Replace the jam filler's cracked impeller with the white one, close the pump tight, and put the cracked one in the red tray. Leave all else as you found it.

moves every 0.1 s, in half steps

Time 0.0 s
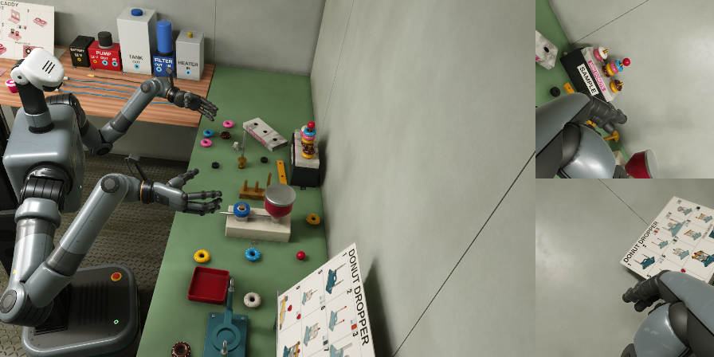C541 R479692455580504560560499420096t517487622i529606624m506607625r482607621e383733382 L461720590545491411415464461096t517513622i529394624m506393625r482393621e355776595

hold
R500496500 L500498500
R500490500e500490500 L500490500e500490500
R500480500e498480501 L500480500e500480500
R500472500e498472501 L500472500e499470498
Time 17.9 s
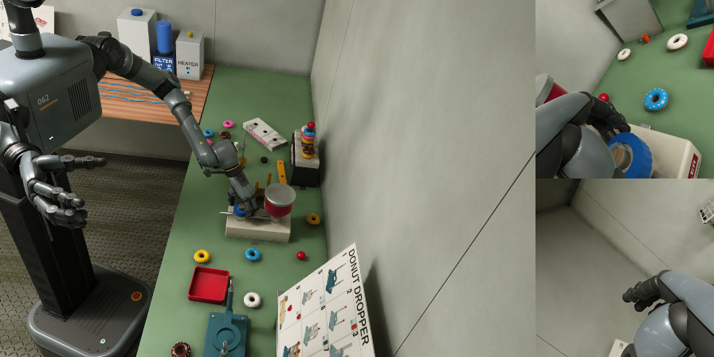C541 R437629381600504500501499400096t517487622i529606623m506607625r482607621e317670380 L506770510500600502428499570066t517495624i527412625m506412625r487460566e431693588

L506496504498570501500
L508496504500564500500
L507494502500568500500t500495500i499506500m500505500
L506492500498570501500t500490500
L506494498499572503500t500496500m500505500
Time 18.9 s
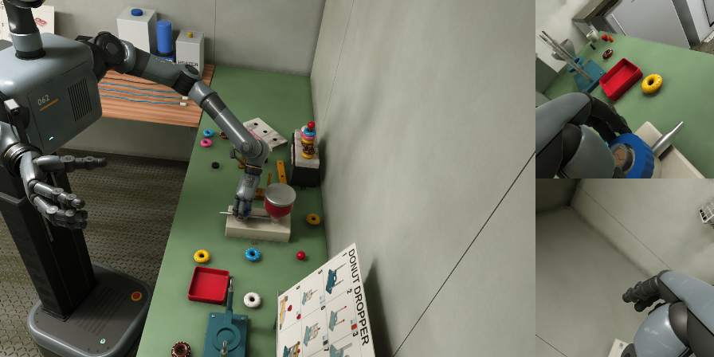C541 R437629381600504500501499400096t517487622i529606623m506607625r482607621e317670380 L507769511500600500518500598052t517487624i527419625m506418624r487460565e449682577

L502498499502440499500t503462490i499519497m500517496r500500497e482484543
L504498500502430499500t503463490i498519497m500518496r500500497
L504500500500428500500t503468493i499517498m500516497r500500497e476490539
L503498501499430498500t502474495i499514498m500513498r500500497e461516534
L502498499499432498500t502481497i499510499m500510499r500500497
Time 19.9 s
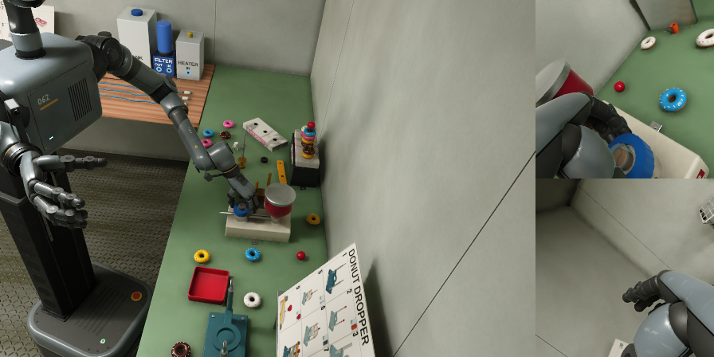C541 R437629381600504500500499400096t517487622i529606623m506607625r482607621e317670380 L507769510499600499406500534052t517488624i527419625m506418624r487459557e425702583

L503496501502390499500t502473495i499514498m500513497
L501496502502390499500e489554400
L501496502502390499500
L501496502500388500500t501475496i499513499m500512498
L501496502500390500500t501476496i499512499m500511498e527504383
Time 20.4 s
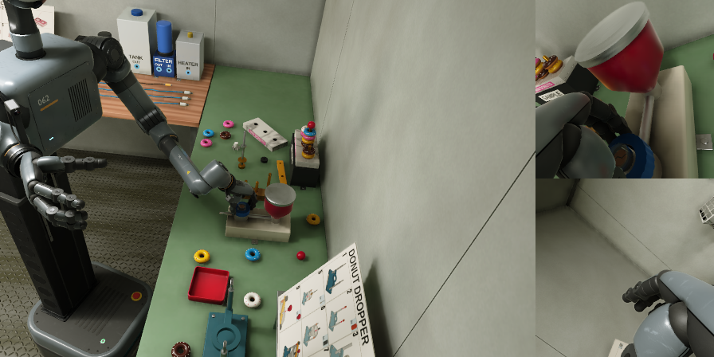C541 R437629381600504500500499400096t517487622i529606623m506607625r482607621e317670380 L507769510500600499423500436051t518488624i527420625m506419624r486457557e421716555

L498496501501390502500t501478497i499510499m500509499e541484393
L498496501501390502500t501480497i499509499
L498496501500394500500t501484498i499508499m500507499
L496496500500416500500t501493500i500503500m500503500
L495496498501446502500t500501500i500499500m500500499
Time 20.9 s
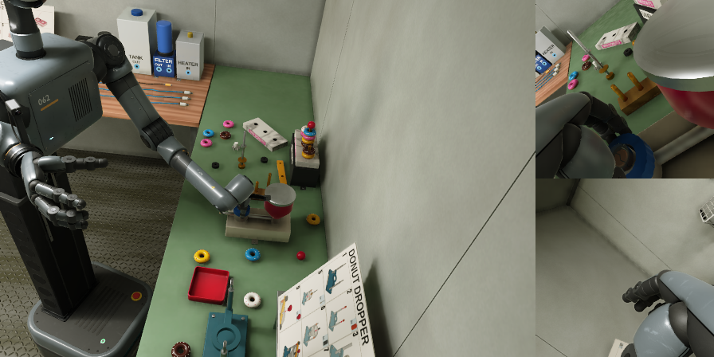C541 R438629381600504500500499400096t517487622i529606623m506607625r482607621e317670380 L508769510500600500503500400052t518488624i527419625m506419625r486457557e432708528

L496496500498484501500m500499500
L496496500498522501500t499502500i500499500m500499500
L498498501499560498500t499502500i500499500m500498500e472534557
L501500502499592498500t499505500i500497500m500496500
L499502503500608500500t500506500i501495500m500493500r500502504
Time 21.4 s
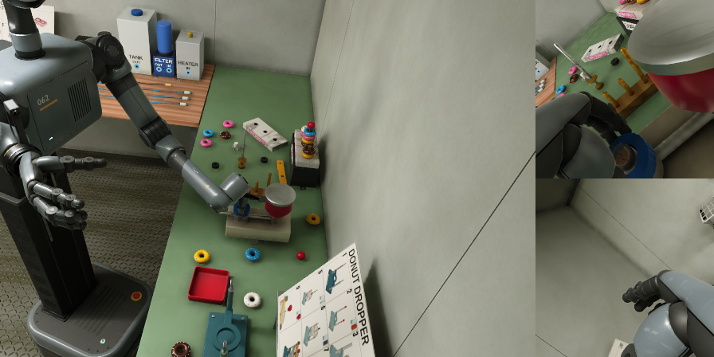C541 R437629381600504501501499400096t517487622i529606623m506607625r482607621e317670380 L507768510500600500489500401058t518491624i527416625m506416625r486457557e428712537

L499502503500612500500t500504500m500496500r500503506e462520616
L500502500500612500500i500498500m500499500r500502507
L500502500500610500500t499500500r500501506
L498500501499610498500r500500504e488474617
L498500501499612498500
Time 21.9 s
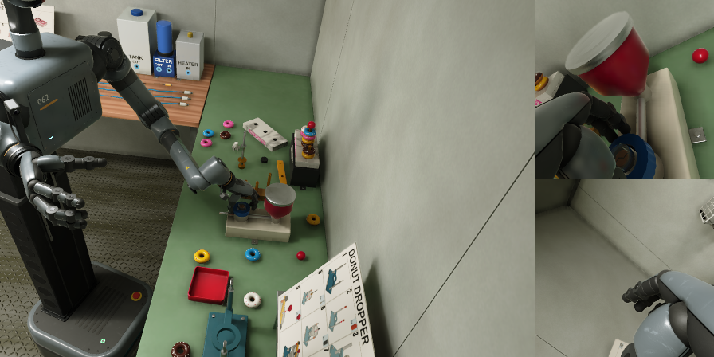C541 R437629381600504501501499400096t517487622i529606623m506607625r482607621e316670380 L507769510500600501405500469067t517495624i527412625m506412625r487460566e421712567

L498500501500612500500
L500500500498610501500e533428588
L500500500498604501500
L502498499498598501500
L503498501498588501500
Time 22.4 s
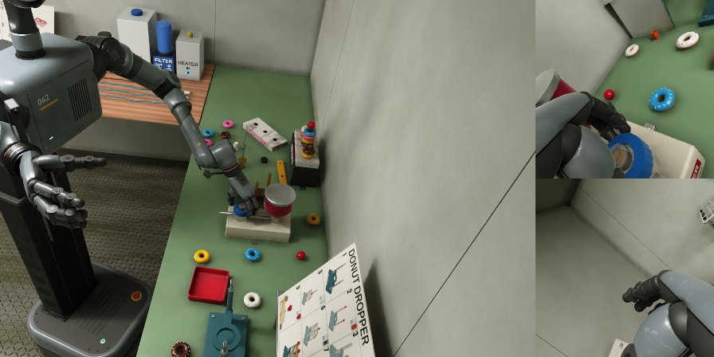C541 R437629381600504500501499400096t517487622i529606623m506607625r482607621e317670380 L506769510500600501423499564067t516495624i527412625m506412625r487460566e431693588

L504498505498574501500
L502498506498564501500
L504496505500562500500i500501500m500502500
L505496502501566502500t500494500i499506500m500505500
L502496499499570503500t500490500i499510500m500505500
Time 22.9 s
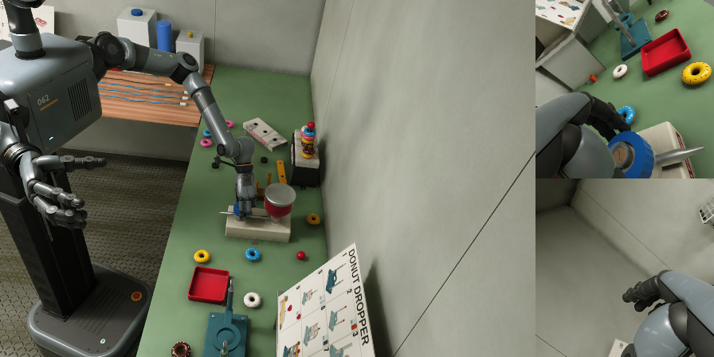C541 R437629381600504500500499400096t517487622i529606623m506607625r482607621e317670380 L507769511501600502477499597064t516494624i527414625m506414625r487460566e446677585

L501496497498570501500i500504500m500505500
L501496497498560501500t500498500i500498500m500505500
L499496498499546503500t500499500i500502500m500502500
L500496500500528500500t501482498i499510499m500508498r500500498
Lt502466492i499518497m500515496r500500497
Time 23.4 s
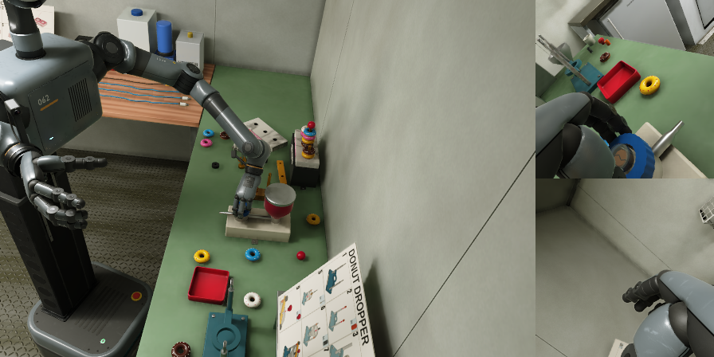C541 R437629381600504500500499400096t517487622i529606623m506607625r482607621e317670380 L507769511500600500526500597053t517488624i527419625m506418625r487460566e451681575

Lt503460489i498520497m500519495
Lt503464490i499518497m500517495r500500497
Lt503467492i499519497m500518496r500500497
Lt502472494i499516498m500515497
L501496497t501479497i499512499m500512498r500500497
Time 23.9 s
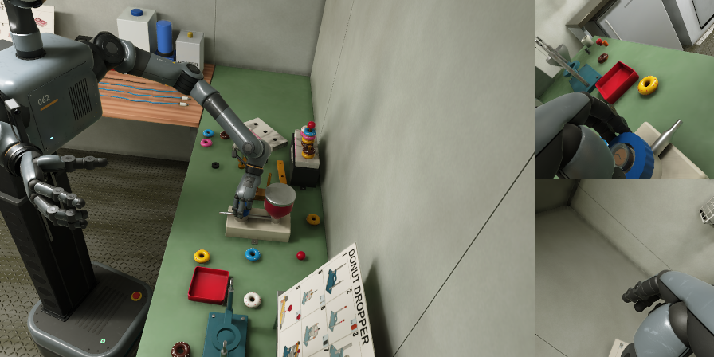C541 R437629381600504500501499400096t517487622i529606623m506607625r482607621e317670380 L507769511500600500526500596051t517486624i527420625m506419625r487460561e451681575

L501494497t501485498i499509499m500509498
L501494497500500500500t501490499i500507499m500506499r500499497
Lt500492499i500505499m500505499
Lt500491499
Lt500484498i499507500m500507499r500499499
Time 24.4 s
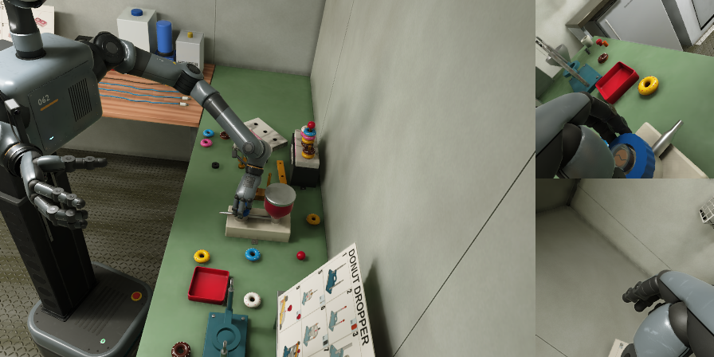C541 R437629381600504500500499400096t517487622i529606623m506607625r482607621e317670380 L507769511500600500526500596052t517488624i527420625m506419625r487459558e451681575

L500494500500494500500t501476496i499511499m500511498
L499494498500478500500t501474495i499513498m500512497
L501496497500460500500r500499500
L502496499500444500500t501477496i499511498
L502496499499434498500t501479497i499510499m500510498e482472545
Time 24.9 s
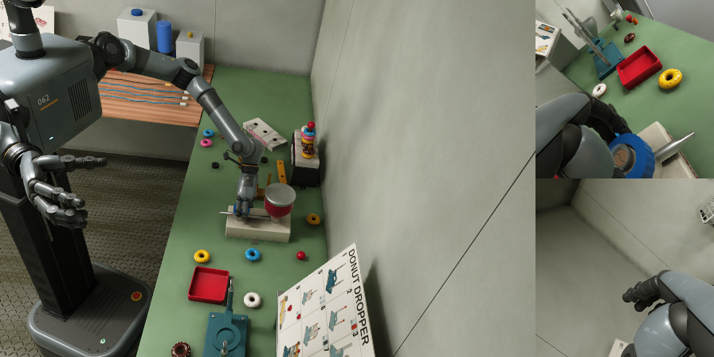C541 R437629381600504500501499400096t517487622i529606623m506607625r482607621e317670380 L507769510499600501493499600051t516488624i527420625m506419625r486457557e448679581

L501496502499430498500t501481497i499509499m500509498r500500499e482474543
L503496501500434500500e475494535
L502496499498440501500t501482497m500509498
L499494498497440499500
L499496498499432498500
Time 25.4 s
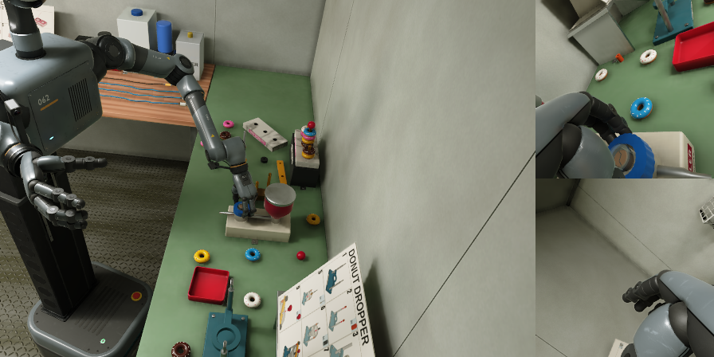C541 R437629381600504500500499400096t517487622i529606623m506607625r482607621e317670380 L507769510499600500443500582052t516488624i527420625m506419625r486457556e440681589

L501494497500420500500t502480497
L502494499500408500500
L502494499499398498500
L500494500501390497500
L500492500502388499500e477570410
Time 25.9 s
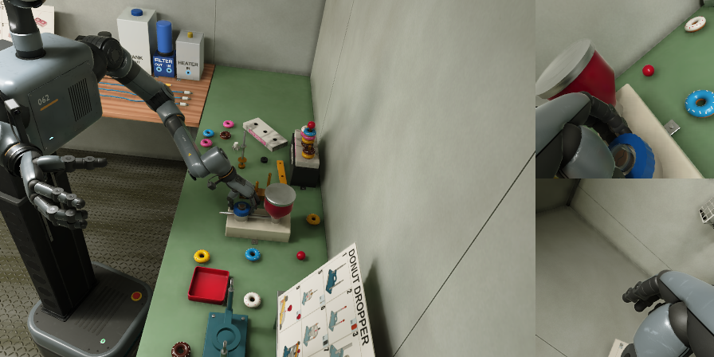C541 R437629381600504500500499400096t517487622i529606623m506607625r482607621e317670380 L507769510500600499400500498051t516488623i527420625m506419625r486457556e424705580

L500492500500388500500e497552401
L500492500500390500500e508538390
L500492500503390501500e516524381
L497492499503388501500e524508376
L497492499501390502500e532492379
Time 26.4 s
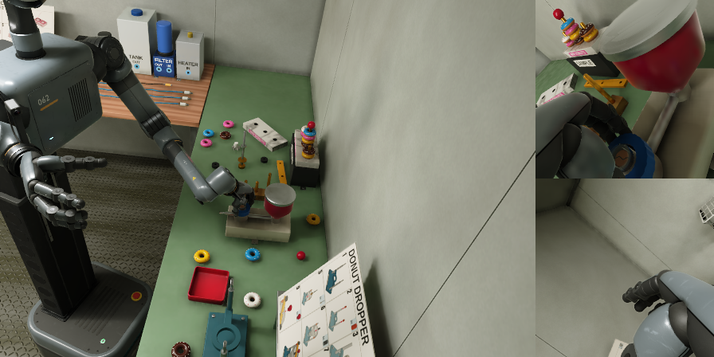C541 R437629381600504500500499400096t517487622i529606623m506607625r482607621e317670380 L507769510501600499452500412051t516488623i527420625m506419625r486457556e426714550

L499492498501390502500e539476385
L497492499501396502500t501487499i500507500m500507499e543464397
L495492498501424502500t501496500i500502500m500502500e535464427
L494492496501456502500t500501500i500499500m500499500
L495492498500496500500t500501500i500499500m500499500
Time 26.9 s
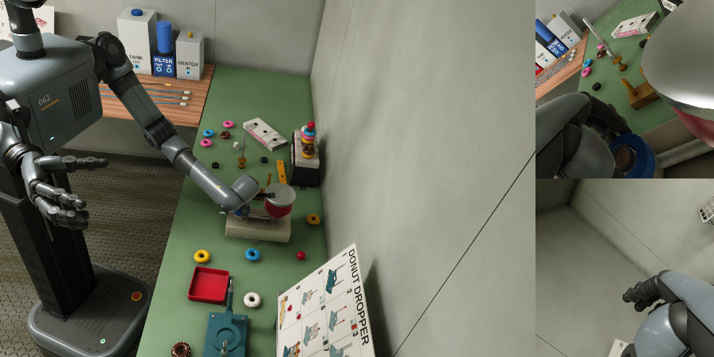C541 R438629381600504500500499400096t517487622i529606623m506607625r482607621e317670380 L507768510500600501518500402054t516489624i527419625m506418625r486457556e435707528

L497494497500532500500t500502500i500499500m500499500
L497496499500570500500t500503500i500498500m500498500
L500498500500598500500t500506500i501495500m500494500r500501502
L498502501500610500500i501494500r500501505e463528614
L499504503500610500500t500503500i500496500m500497500r500500506
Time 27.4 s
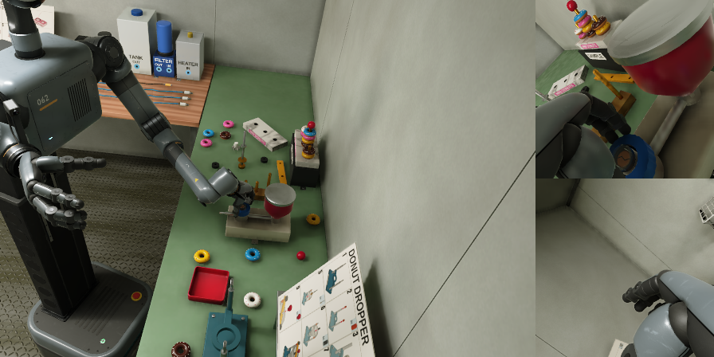C541 R437629381600504501501499400096t517487622i529606623m506607625r482607621e317670380 L507767510500600500444500417066t516495624i527412625m506411625r487458559e427714546

L499504503500610500500i500499500r500501505
L498502501500610500500r500501505e484480619
L498502501500610500500r500501504
L500502500500610500500r500501503
L501502502500610500500e518434594
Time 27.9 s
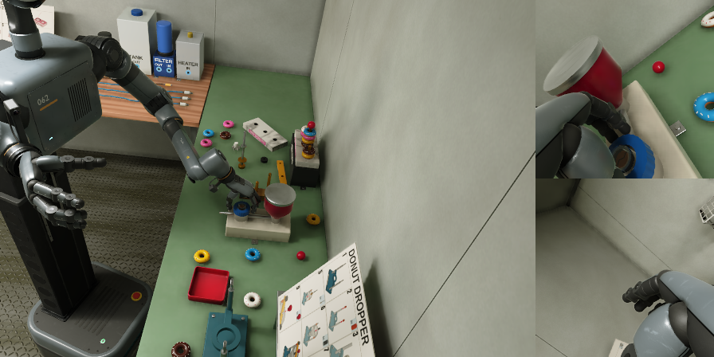C541 R437629381600504501501499400096t517487622i529606623m506607625r482607621e317670380 L507768510500600501400500508067t516495624i527411625m506411625r487460566e424707576

L501500502498606501500
L501500502499600503500
L501500502499594503500
L503498503498582501500
L507498506498568501500
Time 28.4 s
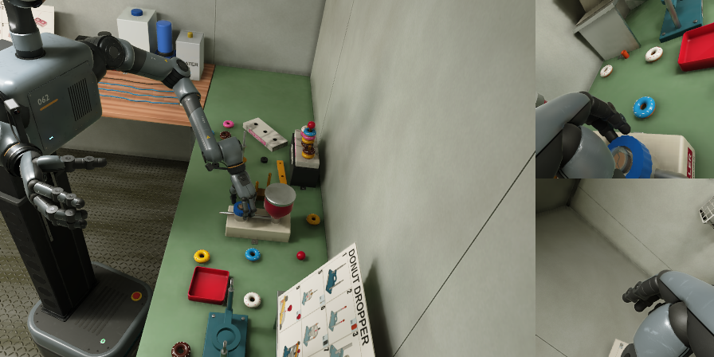C541 R437629381600504500500499400096t517487622i529606623m506607625r482607621e317670380 L506768510500600501438499578067t516495624i527411625m506411625r487460566e437684590

L507498506498560501500
L508496505500558500500t501498500i500501500m500503500
L507496502501560502500t501492500i499507500m500508500
L504496499499566503500t500498500i500501500m500500499e518522461
L501496497499568503500t500489500i500504500m500505499r500500499
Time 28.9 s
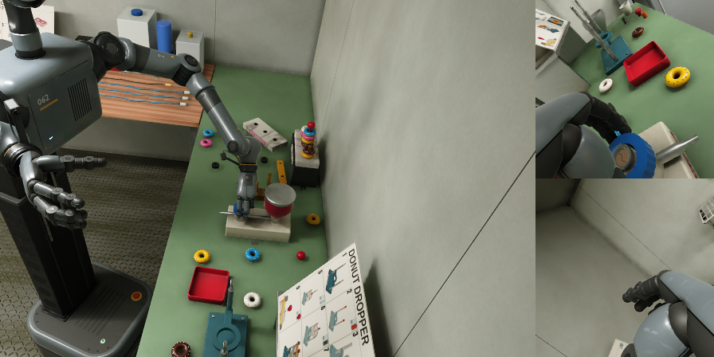C541 R437629381600504500500499400096t517487622i529606623m506607625r482607621e317670380 L507768511501600500498500600059t517491624i527415625m506415625r487460566e448677583

L499496498499558503500t500498500m500504500r500500501
L504496499500544500500t500501500i500504500m500505500r500500501
L503496497500514500500i500504500m500499500
L504496499500480500500i500504500m500499500
L503498501500454500500t500485499i500505499m500507499r500500498
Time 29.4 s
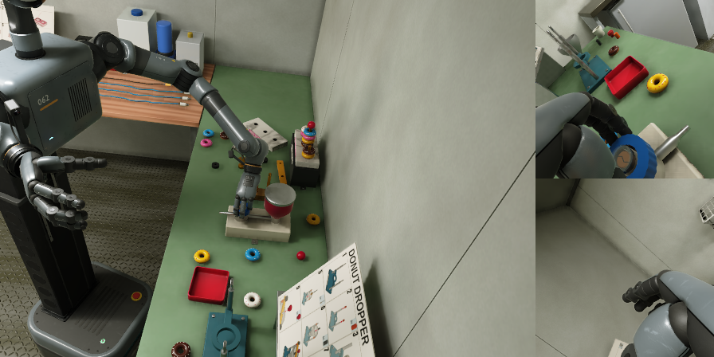C541 R437629381600504500500499400096t517487622i529606623m506607625r482607621e317670380 L507768510500600500511500599056t517491624i527420625m506417625r487460567e450680578

L501500502500436500500t501469495i499512498m500515497r500500497
L501500502500430500500t504458489i499519496m500520494r500500497
L500500500500432500500t504462490i499518497m500519495r500500497
L500498500498436501500t504467492i499516497m500517495r500500497e471508530
L499498498498438501500t503472494i499513498m500514496r500500497
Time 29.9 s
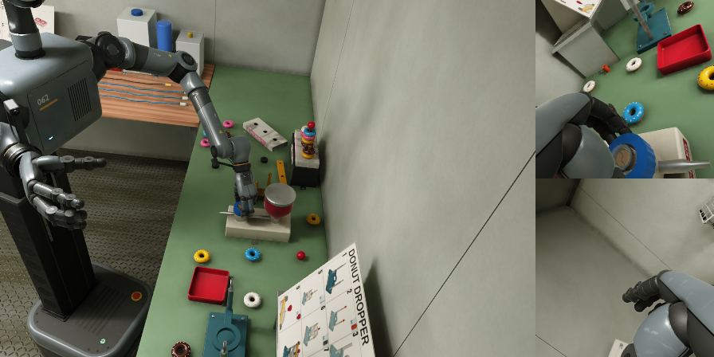C541 R437629381600504500500499400096t517487622i529606623m506607625r482607621e316670380 L507768510499600500452499588051t516487624i527420625m506419624r487460562e443677588

L500498496500436500500t503479497i499509499m500511498r500500497
L499498496499424498500t503486499i500506500m500508499r500500497
L499498498499412498500t503490499i500503500m500505499
L502498499499402498500t503492499m500504499r500499498
L502498499500392500500t502490500i500505500m500506499
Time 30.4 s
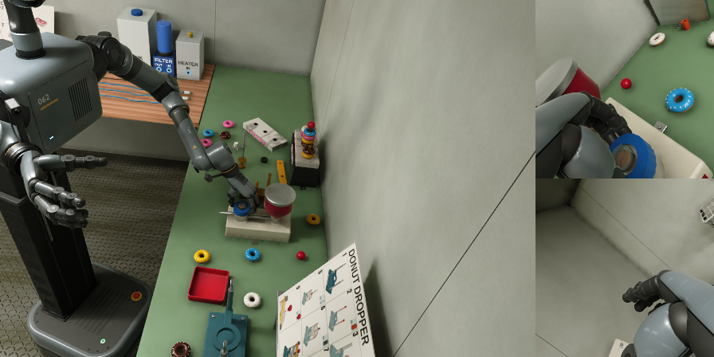C541 R437629381600504500501499400096t517487622i529606623m506607625r482607621e317670380 L507768510500600500404500527053t517488624i527419625m506419625r487459558e428698586

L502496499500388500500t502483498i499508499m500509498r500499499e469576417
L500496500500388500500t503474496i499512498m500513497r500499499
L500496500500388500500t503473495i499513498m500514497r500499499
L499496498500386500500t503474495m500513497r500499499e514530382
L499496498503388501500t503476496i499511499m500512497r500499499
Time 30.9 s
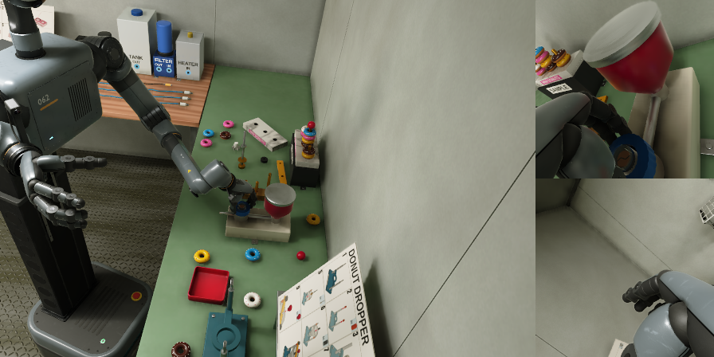C541 R437629381600504500500499400096t517487622i529606623m506607625r482607621e317670380 L507768510501600499428500430051t517488624i527420625m506419624r487458557e424713560

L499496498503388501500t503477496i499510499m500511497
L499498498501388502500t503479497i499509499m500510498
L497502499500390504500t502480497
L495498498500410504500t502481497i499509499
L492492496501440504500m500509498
